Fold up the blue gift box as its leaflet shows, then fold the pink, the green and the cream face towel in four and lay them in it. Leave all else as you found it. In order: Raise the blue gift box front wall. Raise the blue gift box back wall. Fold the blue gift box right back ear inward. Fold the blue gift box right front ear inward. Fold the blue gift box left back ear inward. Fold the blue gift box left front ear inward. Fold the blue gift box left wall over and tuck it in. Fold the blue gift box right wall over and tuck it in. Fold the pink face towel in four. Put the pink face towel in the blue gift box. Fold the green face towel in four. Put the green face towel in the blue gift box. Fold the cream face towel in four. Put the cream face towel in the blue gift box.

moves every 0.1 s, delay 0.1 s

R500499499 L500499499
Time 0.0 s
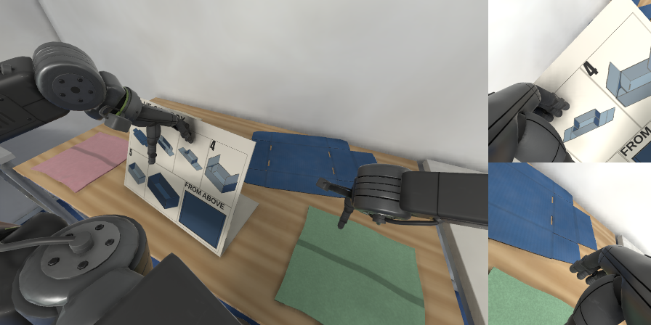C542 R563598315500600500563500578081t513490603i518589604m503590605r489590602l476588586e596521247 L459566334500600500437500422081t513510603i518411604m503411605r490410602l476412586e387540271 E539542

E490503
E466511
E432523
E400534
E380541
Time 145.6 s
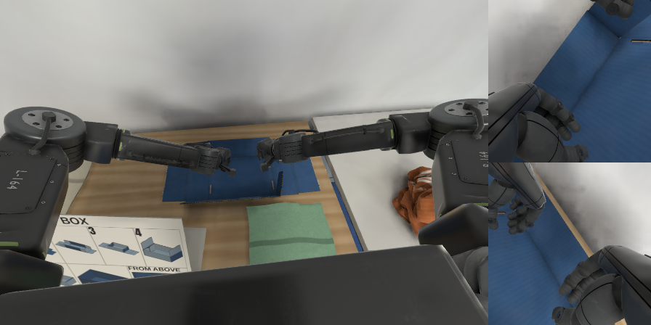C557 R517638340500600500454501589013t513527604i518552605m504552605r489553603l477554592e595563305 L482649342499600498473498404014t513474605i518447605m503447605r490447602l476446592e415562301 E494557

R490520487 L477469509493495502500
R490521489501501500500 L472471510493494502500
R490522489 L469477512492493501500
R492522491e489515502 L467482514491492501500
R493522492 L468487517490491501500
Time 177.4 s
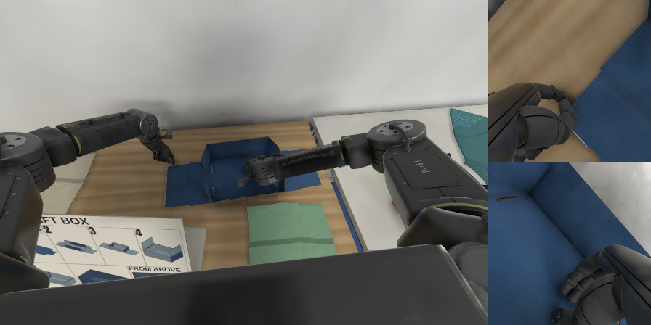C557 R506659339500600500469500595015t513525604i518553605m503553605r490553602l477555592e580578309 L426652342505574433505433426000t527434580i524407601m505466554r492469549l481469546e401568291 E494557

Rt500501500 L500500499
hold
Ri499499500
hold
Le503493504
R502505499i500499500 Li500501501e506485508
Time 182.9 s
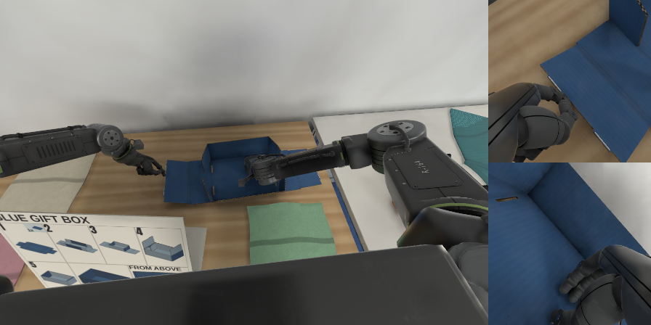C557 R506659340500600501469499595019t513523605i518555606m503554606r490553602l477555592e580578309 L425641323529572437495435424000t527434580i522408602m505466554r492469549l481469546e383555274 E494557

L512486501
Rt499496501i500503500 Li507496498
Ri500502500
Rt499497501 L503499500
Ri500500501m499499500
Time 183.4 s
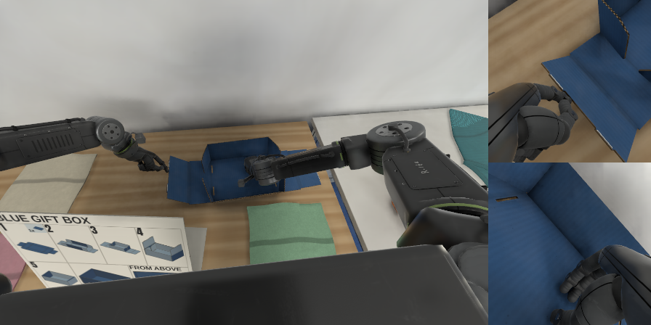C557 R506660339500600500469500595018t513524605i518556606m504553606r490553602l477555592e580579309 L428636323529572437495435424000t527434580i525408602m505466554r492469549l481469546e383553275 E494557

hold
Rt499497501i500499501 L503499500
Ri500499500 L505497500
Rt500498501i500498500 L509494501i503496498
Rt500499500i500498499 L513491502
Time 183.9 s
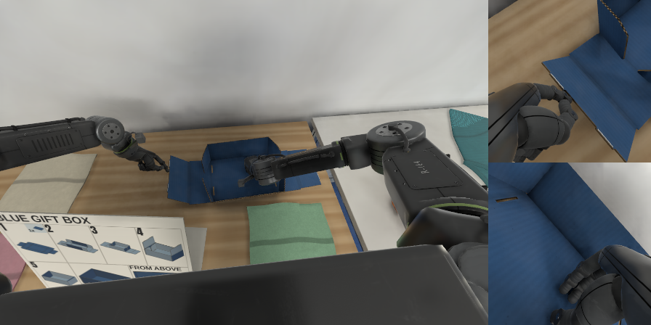C557 R506659340500600500469500595017t512524605i518555606m503553606r490553602l477555592e580579309 L429635323529572437495435424000t527434580i526408602m505466554r492469549l481469546e383553275 E494557

L516490502
Rt500499500i500497499 L518490503501500500500i502497498
Ri500497499 L521491503
Rt499500500 L523493503502500500500
L524496503i501498499
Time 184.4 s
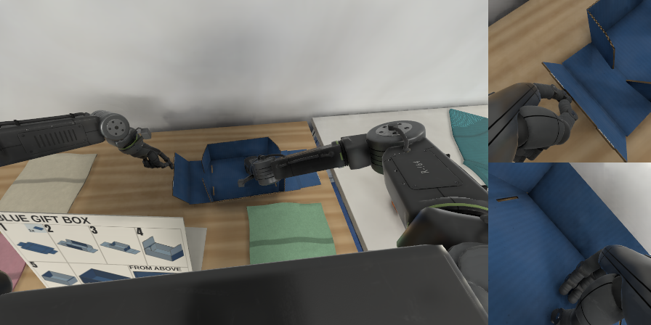C557 R506660339500600500469500595016t513525605i518553605m503553606r490553602l477555592e580579309 L434632324529572437495436423000t527434580i526408601m505466554r492469549l481469546e384551277 E494557

Rm501500499 L522501504502499500500
Ri500501500 L518507505502499500500i500498500
L511513506502499500500
L503518507502500500500i500498500
Rt499500500 L499520508502500500500i501498499e506508507
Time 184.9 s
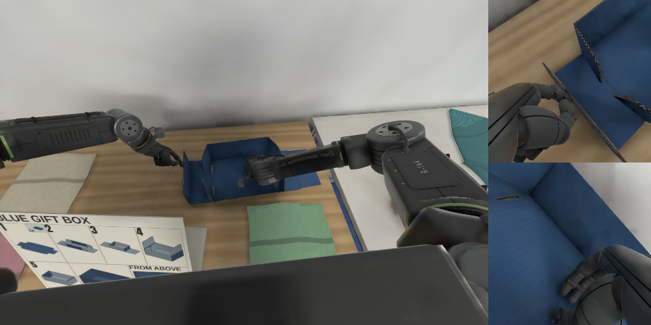C557 R506660339500600500469500595015t513525605i518552605m504553605r490553602l477555592e579579309 L442633326530574440496438422000t527434580i524407601m505466554r492469549l481469546e387552281 E494557

Rt499500500 L497520507502500500500e506507507
Rt500501500 L497518507i502498499
L498516507
L498515507501500500500
L498513506i502499500
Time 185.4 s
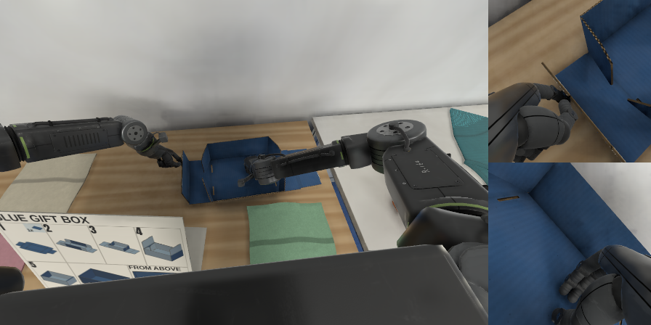C557 R506659339500600500469500595015t512525604i518553605m504553605r490553602l477555592e580578310 L441640329530575441496439421000t527434580i524407601m505466554r492469549l481469546e389555283 E494557

hold
Ri500499501 L501504502501500500500
hold
hold
Lt500500499i503498499
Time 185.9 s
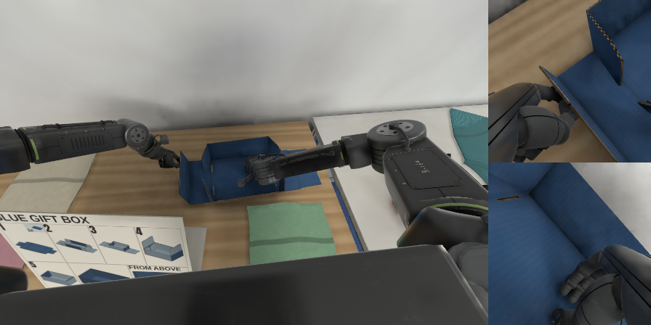C557 R506659339500600500469500595015t512525605i518552606m504553605r490553602l477555592e580578310 L440644331530576442497440420000t527434580i524407602m505466554r492469549l481469546e390557284 E494557

Rt501502500i500501500
L503497500i503497499
Rt501503500 L504493500501500501500
Ri500501500 L507488501i503498499
L509485501502500501500i502500499
L512484502502500500500
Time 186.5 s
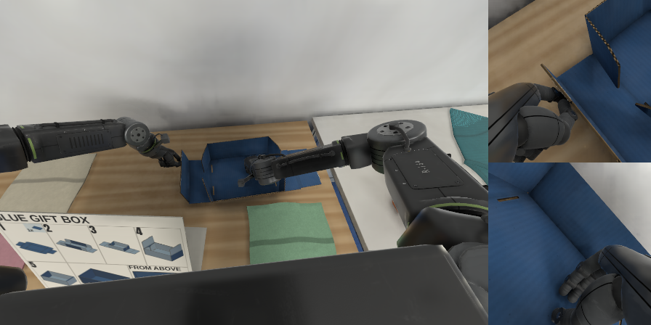C557 R506659339500600500469500595015t512526605i518553605m504553605r490553602l477555592e580578310 L441642331530577443498441419000t527434579i524407602m505466554r492469549l481469546e390556284 E494557

L514483501503500501500i503498499
L517483501504500501500i503498499
L520483502504499502500
L522484502504499502500
L524485503504499503500
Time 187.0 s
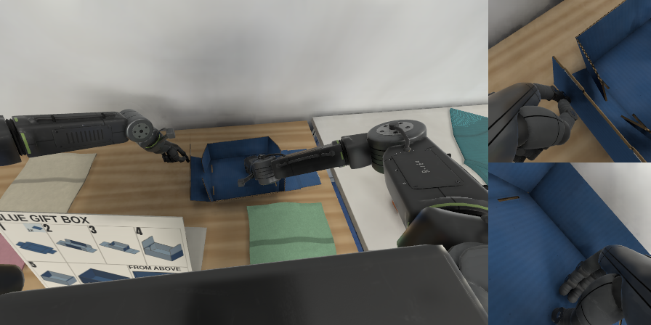C557 R506659339500600500469500595014t512526605i518553605m504553605r490553602l477555592e580578310 L447635332529580447500445416000t527434579i524408602m505466554r492469549l481469546e390552285 E494557

L525487503504499504500i503498499e512487512
L526489504504500504500
Rt501502499 L526491504504500504500
L527492504504500503500
L526495504504499503500
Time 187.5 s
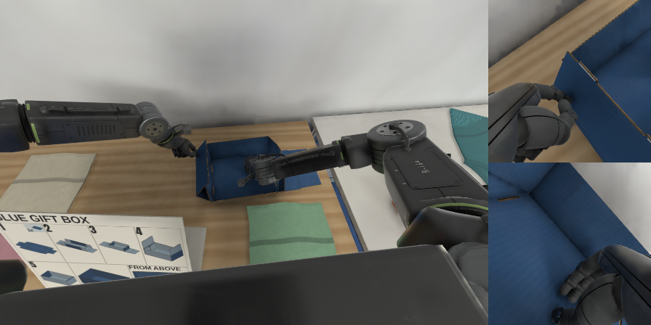C557 R506659339500600500469500595014t512526605i518553605m504553605r490553602l477555592e580578310 L456631334525584452503450414000t527434579i525408602m505466554r492469549l481469546e395547290 E494557

L525496504504499503500
Rt501503500 L523498503503500503500i501498499
L522500503503500503500
Rt501504500 L519501503502500503500i500499499
L517502502502500502500
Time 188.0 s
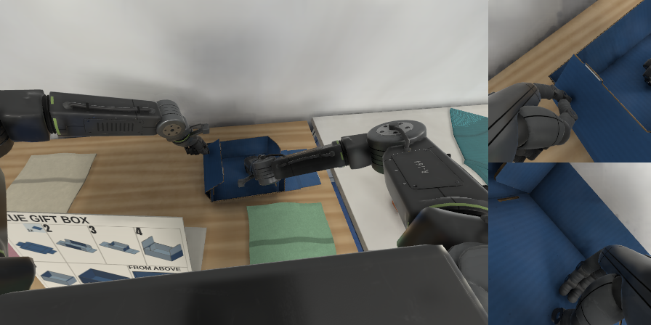C557 R506659339500600500468500595015t512526604i518553605m504553605r490553602l477555592e580578309 L467629335521588457507455411000t527434579i525407601m505466554r492469549l481469546e402546295 E494557

L513502502501500502500e512498508
L508501500501500501500i501498500
Li501498500
Li501499500
Rt501503499 Li501500500
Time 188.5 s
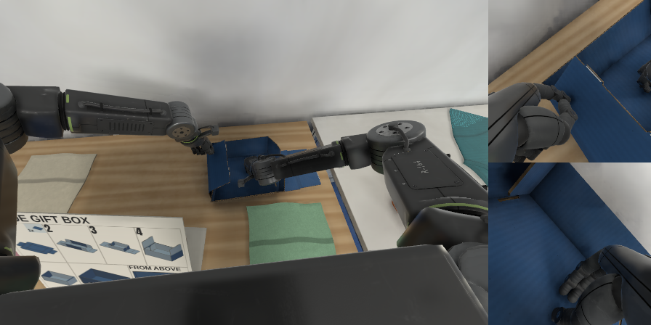C557 R506659339500600500468500595014t513526605i518553605m504553605r490553602l477555592e579579309 L470630336519589459508457410000t527434579i524406601m505466554r492469549l481469546e406546298 E494557

hold
Li501501500
L501502500501500500500
L501504499502500500500
L502507498503500500500
L502509497504499501500i500501501
L501510497504499501500
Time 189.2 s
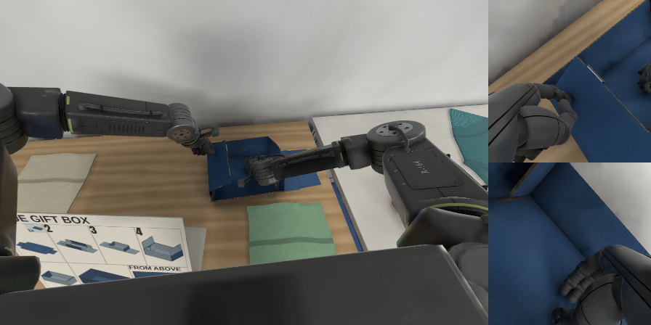C557 R506659339500600500468500595015t513526604i518553605m504553605r490553602l477555592e579579309 L471631336519590461508459409000t527434579i525407601m505466554r492469549l481469546e406546298 E494557

L500511497504499501500
L499511497504500501500
Rt501504500 L499510497503500501500i498501500
L499508497
Ri500499500
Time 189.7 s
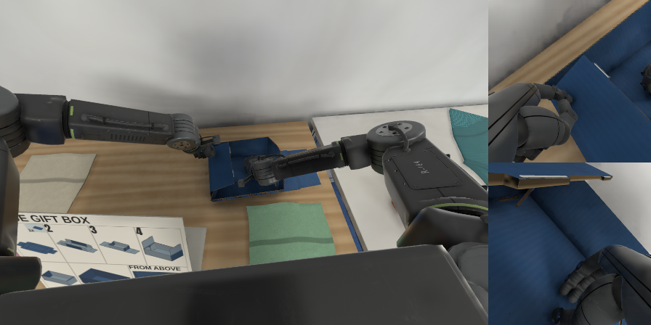C557 R506659339500600500468500595015t513526604i518553605m504553605r490553602l477555592e579579310 L471634336519593469509467406000t527434579i527407602m505466554r492469549l481469546e405548298 E494557

Li496502501
hold
hold
R502499500t501497499i500504499m500505500r500505500l500505500 Li495503502
R503492500t501490499i500512499m500511500r500510500l500511500 Li495503502
R504484501t500487499i500513499r500510500 L499504499498499501500i494503502
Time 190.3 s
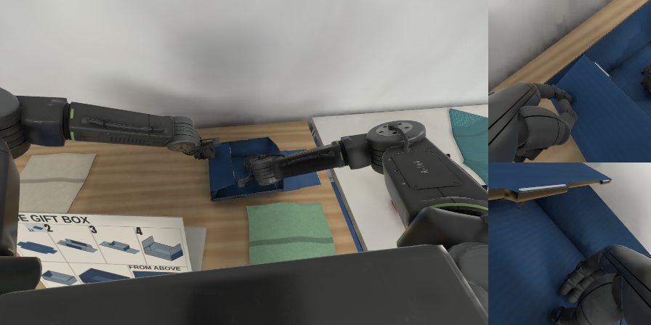C557 R506659339500600500469500595014t513527605i518553606m504553605r490553602l477555592e579579310 L471634336519593470509468406000t527434579i526407601m505466554r492469549l481469546e405549298 E494557

R503477501t499490500i500508500 Li494502501
R502473501499501501500i500501501e507482504 Li495501500
R501471504498502502500t499499501 Li496501500
R500471509496503503500 Li497501500
R498471514495503504500 Li497502501
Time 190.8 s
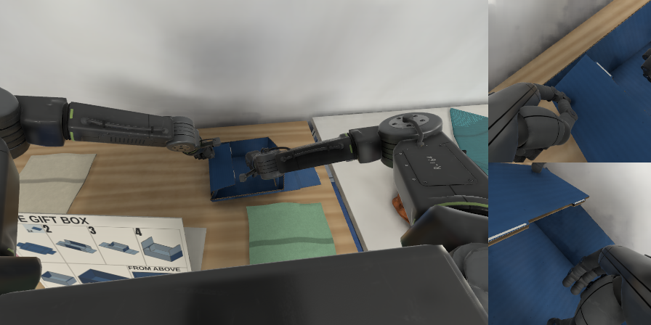C557 R507650340499600499470501595037t513514604i518564605m504564605r490564602l477566592e583573310 L471634335519594470509468406000t527434579i523407602m505466554r492469549l481469546e405548297 E494557

R498473521494504505500
R497475526494504505500 Li498502501
R496480530494504505500e495484506 Li498501500
R494485533494503505500e491486507 Li499502500
R493490535e485492508 Li499501500
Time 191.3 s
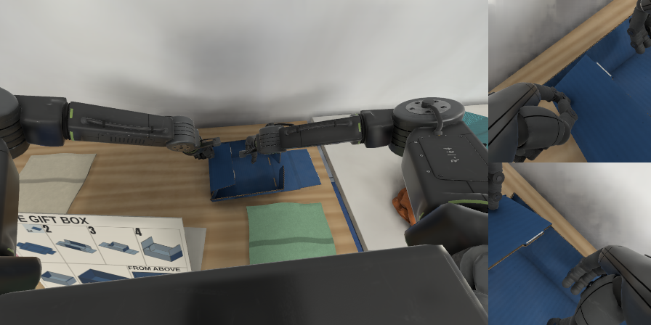C557 R506639348492599491475507596036t513515605i518563606m504564605r490564602l477566592e584565311 L471634335519594470510468406000t527434579i523408602m505466554r492469549l481469546e405548297 E494557

R492495536498501502500e482495508 Li499502500
R491497536
R491500534
R493508525 Li499502501
R496518515
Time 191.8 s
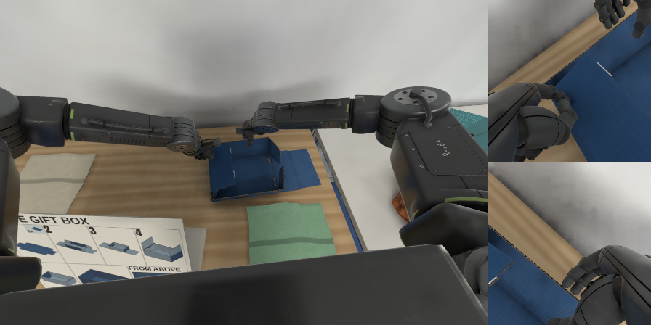C557 R503637363489598487476510597036t513515605i518563606m504564605r490564602l477566592e576563315 L471635335519593470510468406000t527434579i523407601m505466554r492469549l481469546e405548297 E494557

R499525504
R500525495 Li499503502
R502518486
R503509480e509504496
R504502478e510500497
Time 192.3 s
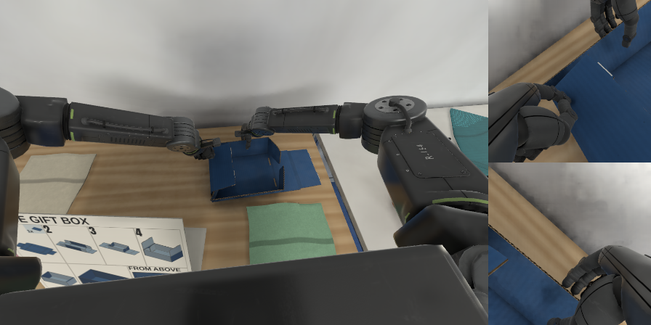C557 R502646366489599487476510597036t513515605i518563606m504564605r490564602l477566592e573569314 L471635335519593470510468406000t527434579i524408602m505466554r492469549l481469546e405548297 E494557

R503499480e510499497 Li499502500
R503499486e505499499 Li499501500
Rm500500501 Li499501500
hold
Ri500497499
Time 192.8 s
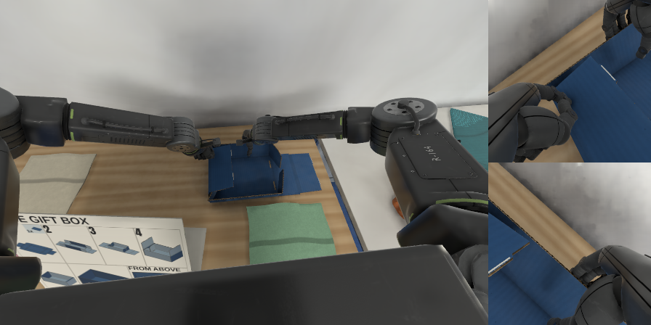C557 R503646359489599488476509597038t513515605i518566606m504564605r490564602l477566592e576568313 L471635335519593470510467406000t527434579i524410603m505466554r492469549l481469546e405548297 E494557

Rm499499500 Li500499500
hold
Ri500496500 L499502498i500498499
L498502498
L496502498i501498499
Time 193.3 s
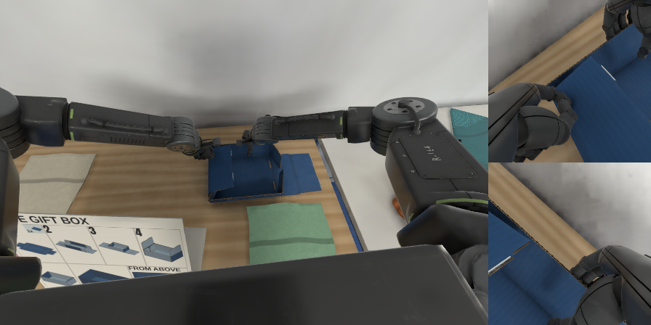C557 R503646359489599487476510597037t513515605i518565605m503564606r490564602l477566592e576568313 L470635335519593470510467406000t527434579i524410602m505466554r492469549l481469546e405548297 E494557

L495502498
Ri500496499 L494502498
L493502498i499498500
L493502498e499499499
L493503498i498497499e500497500
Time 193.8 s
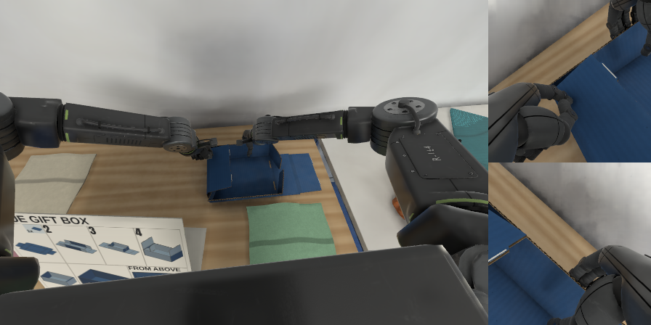C557 R503646359489599487476510597036t513515605i518562605m503564606r490564602l477566592e576568314 L468634335519593469510467406000t527434579i526409602m505466554r492469549l481469546e404548296 E494557

Ri499499500 Li497497499e500499500
hold
Li497497499
L499502498
Ri501500500
